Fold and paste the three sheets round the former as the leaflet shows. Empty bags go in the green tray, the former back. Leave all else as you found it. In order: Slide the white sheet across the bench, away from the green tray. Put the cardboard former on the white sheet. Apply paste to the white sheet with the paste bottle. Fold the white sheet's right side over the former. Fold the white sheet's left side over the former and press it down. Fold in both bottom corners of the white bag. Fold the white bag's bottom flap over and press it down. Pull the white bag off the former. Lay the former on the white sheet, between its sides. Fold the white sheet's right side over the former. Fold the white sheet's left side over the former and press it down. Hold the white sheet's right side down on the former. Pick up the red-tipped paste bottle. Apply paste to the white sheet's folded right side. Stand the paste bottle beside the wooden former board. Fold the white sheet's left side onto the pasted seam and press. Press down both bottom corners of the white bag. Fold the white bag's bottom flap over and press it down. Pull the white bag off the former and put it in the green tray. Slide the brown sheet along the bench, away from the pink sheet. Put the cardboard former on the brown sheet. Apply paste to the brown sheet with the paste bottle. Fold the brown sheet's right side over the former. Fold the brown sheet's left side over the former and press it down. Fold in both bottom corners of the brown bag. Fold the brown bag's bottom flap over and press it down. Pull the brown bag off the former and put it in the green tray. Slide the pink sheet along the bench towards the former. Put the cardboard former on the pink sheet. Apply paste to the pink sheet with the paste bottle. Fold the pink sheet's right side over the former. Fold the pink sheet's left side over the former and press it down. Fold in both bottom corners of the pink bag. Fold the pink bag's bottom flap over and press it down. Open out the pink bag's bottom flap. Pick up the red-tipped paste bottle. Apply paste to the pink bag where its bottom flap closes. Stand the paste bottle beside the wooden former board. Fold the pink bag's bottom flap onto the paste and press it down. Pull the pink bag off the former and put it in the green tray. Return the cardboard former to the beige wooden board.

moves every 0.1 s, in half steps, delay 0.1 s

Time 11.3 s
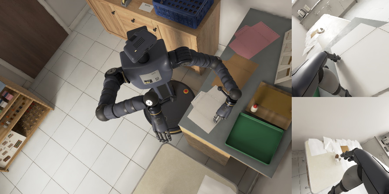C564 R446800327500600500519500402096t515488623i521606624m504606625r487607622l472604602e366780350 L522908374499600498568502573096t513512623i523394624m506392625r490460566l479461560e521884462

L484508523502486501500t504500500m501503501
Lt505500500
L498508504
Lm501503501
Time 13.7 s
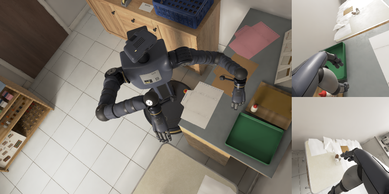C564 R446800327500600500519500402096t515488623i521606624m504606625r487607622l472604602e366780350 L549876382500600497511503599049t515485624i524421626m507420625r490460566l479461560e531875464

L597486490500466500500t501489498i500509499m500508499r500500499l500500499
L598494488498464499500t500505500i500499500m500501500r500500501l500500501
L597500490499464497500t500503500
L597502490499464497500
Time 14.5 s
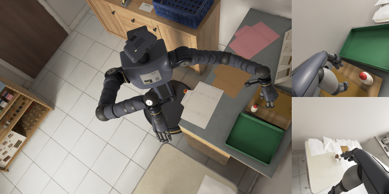C564 R446800327500600500519500402096t515488623i521606624m504606625r487607622l472604602e366780350 L590873378501600497461503592044t515482624i523424625m506424625r490460566l478461560e540865457

L595524489499464497500
L593530488499464497500
L593534488499466497500
L593536488499466497500
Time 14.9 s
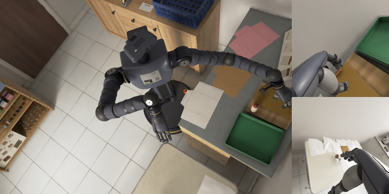C564 R446800327500600500519500402096t515488623i521606624m504606625r487607622l472604602e366780350 L613879376502600498435503576044t515483624i523424625m506423625r490460566l478461560e545857448

L590534489501466498500
L577530489499472497500
L560522492499478497500
L532514494499488497500
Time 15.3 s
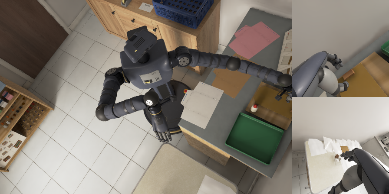C564 R447800327500600500519500402096t515488623i521606624m504606625r487607622l472604602e366780350 L630885374502600498420503560044t515483624i523424625m506423625r490460566l478461560e548852437

L509504496500496496500
hold
hold
L499502497500500500500
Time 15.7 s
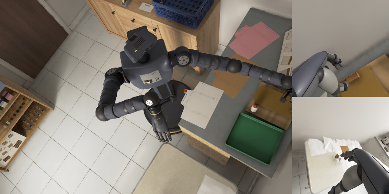C564 R446800328500600500519500402096t515488623i521606624m504606625r487607622l472604602e366780350 L635887374504600498417505556044t515483624i523424625m506423625r490460566l478461560e548850433

hold
L500514500
L501536498
L500554496
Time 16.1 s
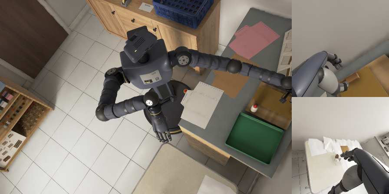C564 R446800327500600500519500402096t515488623i521606624m504606625r487607622l472604602e366780350 L635889374504600498417504556044t515483624i523424625m506423625r490460566l478461560e547851432

L500560496498500499500
L499552497
L500534500
L500520500t500492500i500508500m500508500
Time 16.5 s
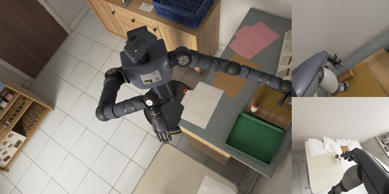C564 R447800327500600500519500402096t515488623i521606624m504606625r487607622l472604602e366780350 L635901373504600497417505556044t515483624i523424625m506423625r490460566l478461560e546854430

Lt500488500i500511500m500511500
L498502499i500511500m500511500
Lt500490500i500512500m500511500
Lt500491500i500507500m500510500
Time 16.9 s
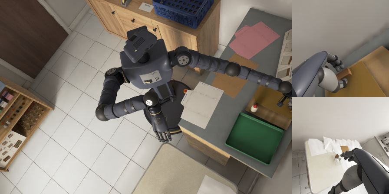C564 R446800327500600500519500402096t515488623i521606624m504606625r487607622l472604602e366780350 L635903373504600497417505556022t515472624i523435625m506435625r490460566l478461560e546854430

Lt500492500i500505500m500504500
Lt500498499i500502499m500501499
Lt501491497i499505498m500504497r500500498l501500498
Lt501484494i498509497m499508496r500500497
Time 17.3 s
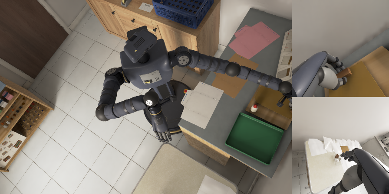C564 R446800327500600500519500402096t515488623i521606624m504606625r487607622l472604602e366780350 L635903373504600497417505556017t515470625i524438626m506438626r490460566l478461560e546854430

Li498509497l501500497
Lt502482494i499511497m499510496r500500497
L500500500r500500497l501500497
Lr500500497
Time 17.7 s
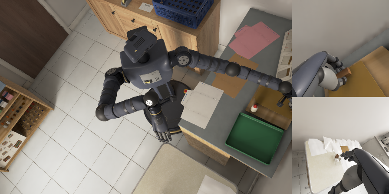C564 R446800327500600500519500402096t515488623i521606624m504606625r487607622l472604602e366780350 L635903373504600497417505556015t515469624i524439626m506439625r490460562l479461556e546854430

Lr500500497l500500498
Lr500500497l500500498
R500496500 L500496500
R500486500e500486500 L500486500r500499498l500499498e500486500
R499470502e500470500 L500470500e500468500
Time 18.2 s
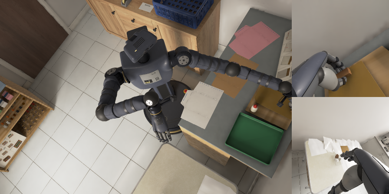C564 R447800327500600500519500402096t515488623i521606624m504606625r487607622l472604602e366780350 L635903373504600497417505556015t515469624i524440626m506439625r491460558l479461553e546854430

R497458501e500458500 L499456502e500458500
R497448501e501454503 L499446502m500508497r499499499l500499499e502454501
R498448499e503454504 L498446499e502456501
R500456500e502458501 L500454500e502458501
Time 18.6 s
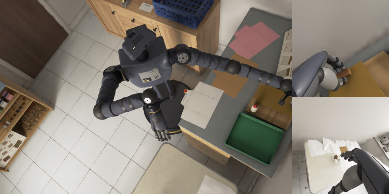C564 R446790327500600500519500402096t515488623i521606624m504606625r487607622l472604602e366772350 L635894373504600497417505556015t515470624i524440626m506439625r490459557l479460552e546846430

R500462500e500462500 L500462500r500499499l500499499e500460500
R500462500e500462500 L500462500e500462500
R500464500e500464500 L497464501e498462499
R499462502e500460500 L497460501e500460500
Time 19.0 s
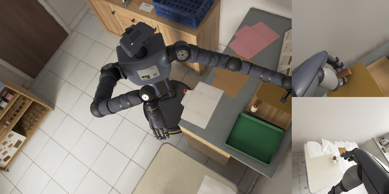C564 R447780327500600500519500402096t515488623i521606624m504606625r487607622l472604602e366760351 L635883373504600497417505556015t515470624i524440626m506439625r490458556l478458551e546835430

R497462501e498460499 L498460499e499458497
R498472499e497466496 L500470500e498460495
R500488500
hold
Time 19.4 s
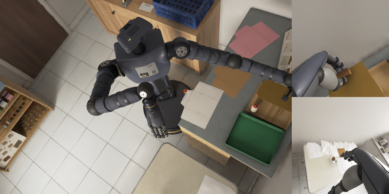C564 R446773328500600500519500402096t515488623i521606624m504606625r487607622l472604602e366754350 L635876373504600497417505556015t515470624i524440626m506439625r490458556l478458551e546828430

hold
hold
hold
L479494514501502503500
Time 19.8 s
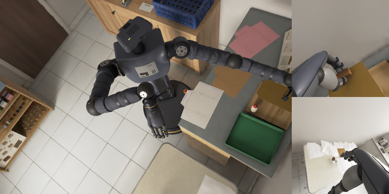C564 R447773327500600500519500402096t515488623i521606624m504606625r487607622l472604602e366754350 L635877372504600497417505556015t515470624i524440626m506439625r490458556l478458551e546828430

L455492527504502506500t502483495i498509497m500507498r500499500
L434494529504500506500t501484495m500506498
L418494521504500506500t501485495i498508497
L407496512
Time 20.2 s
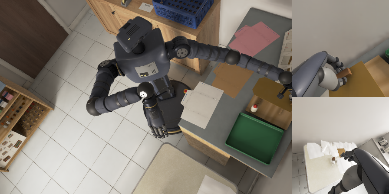C564 R447773328500600500519500402096t515488623i521606624m504606625r487607622l472604602e366754350 L624875377501600499417502556015t515470624i524440626m506439625r490457556l478458550e543835446

L403498501t502486496
L403500498i499507498m500505498
R498500499 L401500497t502486496
L401500497
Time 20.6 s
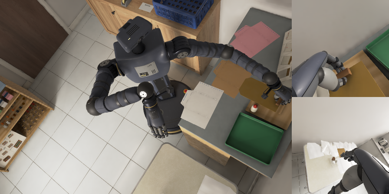C564 R447773327500600500519500402096t515488623i521606624m504606625r487607622l472604602e366754350 L603875378501600500417501556015t515470624i523440625m506440625r490457556l478458550e537843457

L403500496
L403500496
L402500495i499506498
L402502495
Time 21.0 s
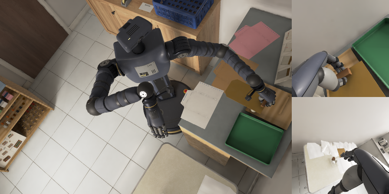C564 R446773327500600500519500402096t515488623i521606624m504606625r487607622l472604602e366754350 L584875377501600500417501556015t515470624i524440626m507440625r490457556l478458550e531848462

L405508497
L406518500
L411528500
L412538501
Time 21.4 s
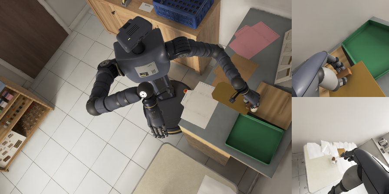C564 R446773327500600500519500402096t515488623i521606624m504606625r487607622l472604602e366754350 L563877376501600500417501556015t515470624i524440625m507440625r490457556l478458550e524854465

L414542502
L414544502
L414544502
L416544503e458520512
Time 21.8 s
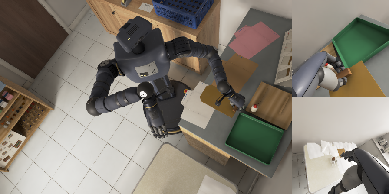C564 R446773327500600500519500402096t515488623i521606624m504606625r487607622l472604602e366754350 L542887376500600500417500556015t515470624i524440625m507440625r490457556l478458550e512862468

L419542502501500503500e461518512
L430538501
L445528502
L469516500
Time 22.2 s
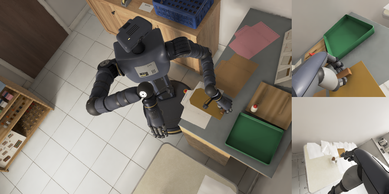C564 R446773327500600500519500402096t515488623i521606624m504606625r487607622l472604602e366754350 L525896377500600500417500556015t515470624i524440625m507440625r490457556l478458550e503865470

L491504500
hold
hold
L503514504500496500500
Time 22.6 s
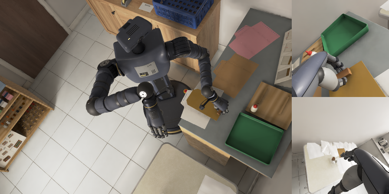C564 R446773327500600500519500402096t515488623i521606624m504606625r487607622l472604602e366754350 L523897377499600500417500556015t516470624i524440625m507440625r490457556l478458550e503866470

L506530505500490500500
L509534504501488498500
L507532504501490498500
L504526502
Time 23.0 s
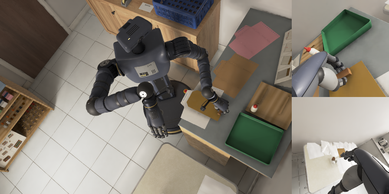C564 R446773327500600500519500402096t515488623i521606624m504606625r487607622l472604602e366754350 L524903378500600500414500551015t515470624i524440625m507440625r490457556l478458550e500867470

L502516501500498500500t501489497i499505499m500503499
L500506500t500496499i500502499m500501499
L499502502t500501500i500499500m500499500
Lt500502500i500498500m500498500
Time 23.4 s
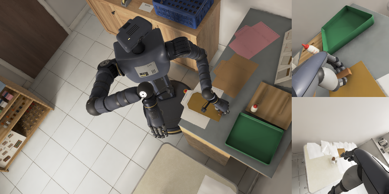C564 R446773327500600500519500402096t515488623i521606624m504606625r487607622l472604602e366754350 L525906378500600500413500549016t515471624i524440626m507439625r490457556l478458550e498867471

Lt500503500i500496500m500497500
Lt500504500i500496500m500496500
Lt500508500i500490500m500490500r500502504l500502504
Lr500501504l500501503
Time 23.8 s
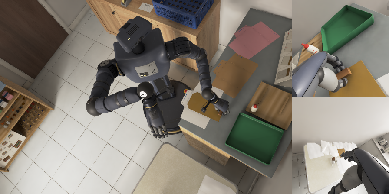C564 R446773327500600500519500402096t515488623i521606624m504606625r487607622l472604602e366754350 L525907378500600500413500549024t515475624i524435626m507435625r490457556l478458551e498867471

Lr500502507l501502506
Lt499500500l501501502
Lt500499500r500500503l500500502
Lr500500502l500500502
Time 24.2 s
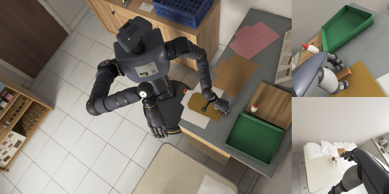C564 R446773327500600500519500402096t515488623i521606624m504606625r487607622l472604602e366754350 L525907378500600500413500549037t515480625i524428626m507428625r490459563l479460556e498867471

Lr500500502
L500498500
L500494500r500500502l500500502
L500484500
L500476500
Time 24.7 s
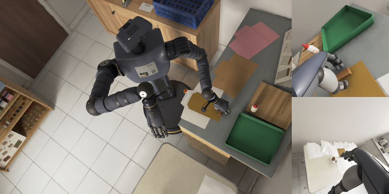C564 R446773327500600500519500402096t515488623i521606624m504606625r487607622l472604602e366754350 L525906378500600500413500549036t515479624i524428626m507427625r490459566l478461559e499867471

L500472500
L500472500
L500482500
hold
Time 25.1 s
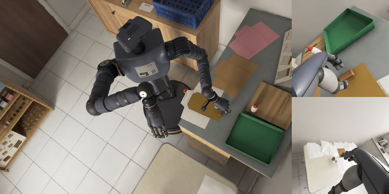C564 R446773327500600500519500402096t515488623i521606624m504606625r487607622l472604602e366754350 L525900378500600500413500549036t515479624i524428626m507427625r490459566l478460559e500867470

hold
hold
L504482497498500499500t500508500i500492500m500492500e513496497
L504464496497502496500t500516500i500484500m500484500
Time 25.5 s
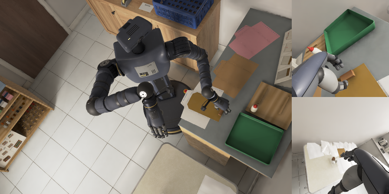C564 R446773327500600500519500402096t515488623i521606624m504606625r487607622l472604602e366754350 L525898378501600500413501549039t515480625i524426626m507426625r490459566l478460559e501867469

L507454495498502495500
L507448495498502495500
L507450495497502496500
L506460496
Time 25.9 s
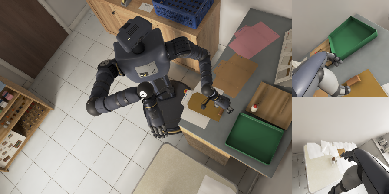C564 R446773327500600500519500402096t515488623i521606624m504606625r487607622l472604602e366754350 L526889377504600498414504550067t515494625i524412626m507412625r490459566l478460559e503866468

L504478497
hold
hold
hold
B500500506
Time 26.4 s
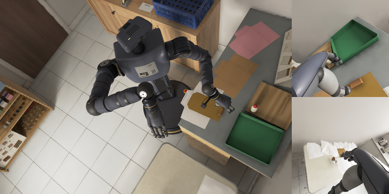C564 R446773327500600500519500402096t515488623i521606624m504606625r487607622l472604602e366754350 L527885376504600498414505550068t515495624i524412626m507412625r490459566l478460559e505866466

B500500516
B500500528
R504500502 L502500501498500499500 B500500539
R505500503 L503500504 B500500548
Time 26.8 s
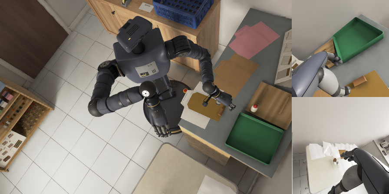C564 R452773329500600500524500403096t515488623i521606624m504606625r487607622l472604602e370754348 L530885381504600498412505546068t515495624i524412626m507412625r490459566l478460559e504866470

L501500503500500500500 B501500556
L501500503 B501500563
B501500570
B501500574
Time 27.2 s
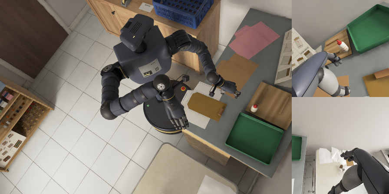C564 R472773338500600500540500408096t515488623i521606624m504606625r487607622l472604602e388754342 L540885402505600498405505531068t515495624i524412626m507412625r490459566l478460559e499866485

B501500576
R501500503 B501500577
B501500576
B501500573
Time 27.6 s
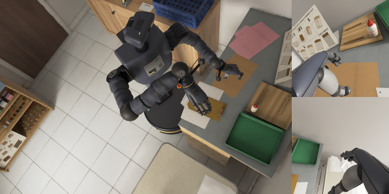C564 R500773357500600500562500422096t515488623i521606624m504606625r487607622l472604602e421754340 L549885437505600500400505505068t515495624i524412626m507412625r490459566l478460559e486866509

B501500569
R498498499 B501500563
B501500556
B501500547
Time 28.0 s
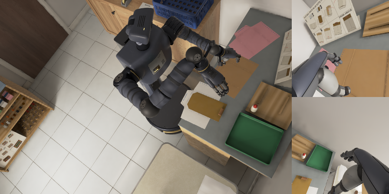C564 R515773375500600500576500435096t515488623i521606624m504606625r487607622l472604602e438754343 L549885463505600501401505487068t515495624i524412626m507412625r490459566l478460559e476866520

B501499538
R497500496 L499498497 B501499527
B501499516
R498500495 L500500496
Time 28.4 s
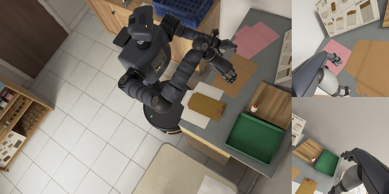C564 R524773388500600500583500444096t515488623i521606624m504606625r487607622l472604602e450754346 L546885479505600501403505475068t515495624i524412626m507412625r490459566l478460559e467866527

hold
hold
hold
R499500502
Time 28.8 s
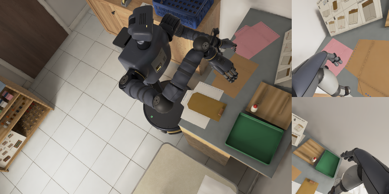C564 R524773388500600500584500445096t515488623i521606624m504606625r487607622l472604602e451754346 L546885480505600501404505474068t515495624i524412626m507412625r490459566l478460559e466866527

hold
hold
B500500500
Le513488518
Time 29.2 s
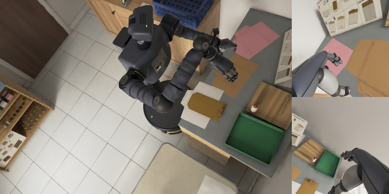C564 R524773388500600500584500445096t515488623i521606624m504606625r487607622l472604602e451754346 L546885480505600501404505474068t515495624i524412626m507412625r490459566l478460559e466866527

Le530472542
Le539460551
Le542456550
Le546452547
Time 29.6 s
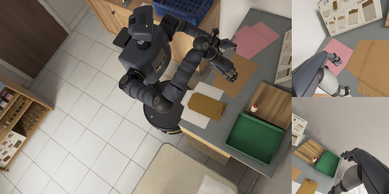C564 R524773388500600500584500445096t515488623i521606624m504606625r487607622l472604602e451754346 L546885480505600502404506474068t515495624i524412626m507412625r490459566l478460559e472861534

Le546450543
Le546448537
Le534462526
hold
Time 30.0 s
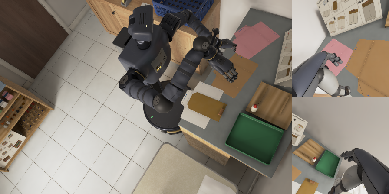C564 R524773388500600500584500445096t515488623i521606624m504606625r487607622l472604602e451754346 L546885480505600502404506474068t515495624i524412626m507412625r490459566l478460559e483848545

hold
L500500496
L504500479492498498500
L509500460483496494500
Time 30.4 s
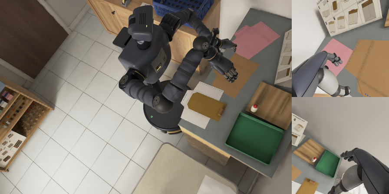C564 R524773388500600500584500445096t515488623i521606624m504606625r487607622l472604602e451754346 L546885479505600501404505474068t515495624i524412626m507412625r490459566l478460559e484848544

L513502442474496489500
L515504429470496489500
L518502424468494488500e493538456
L517502421468494488500
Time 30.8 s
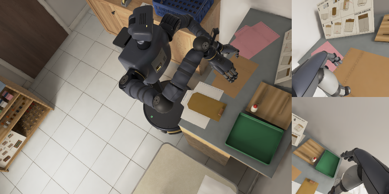C564 R524773388500600500584500445096t515488623i521606624m504606625r487607622l472604602e451754346 L550885464513597481405506469068t515495624i524412626m507412625r490459566l478460559e482856537

L516504423468494488500
L516504423467494486500
L516504423467494486500
L518504424468494488500
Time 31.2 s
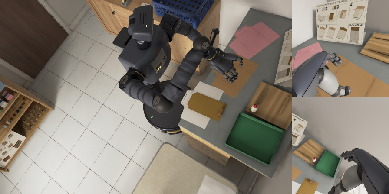C564 R524773388500600500584500445096t515488623i521606624m504606625r487607622l472604602e451754346 L555886444525586456408507462068t515495624i524412626m507412625r490459566l478460559e478866523

L516506423468494488500e484526447
L516506423466494487500
L516506423466494487500
L518506424467494486500
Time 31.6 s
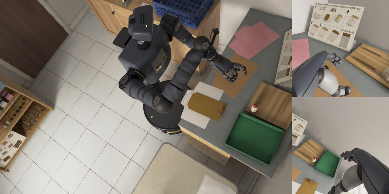C564 R524773388500600500584500445096t515488623i521606624m504606625r487607622l472604602e451754346 L559886426534570438410505456068t515495624i524412626m507412625r490459566l478460559e474872509

L519506422469494487500
L517506421468494488500e495512439
L516508423468494488500e512506450
L517508426468494488500e517502453
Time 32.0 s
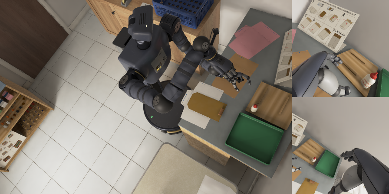C564 R524773388500600500584500445096t515488623i521606624m504606625r487607622l472604602e451754346 L563887410542552426412503452068t515495624i524412626m507412625r490459566l478460559e472875498

L514506436471496490500e518500455
L510504449479496492500e514498462
L505502471489498495500e509498478
hold
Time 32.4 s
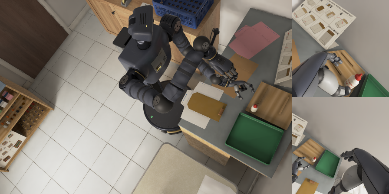C564 R524773388500600500584500445096t515488623i521606624m504606625r487607622l472604602e451754346 L566888397548535419414500449068t515495624i524412626m507412625r490459566l478460559e476875489

hold
hold
hold
hold
L507510486
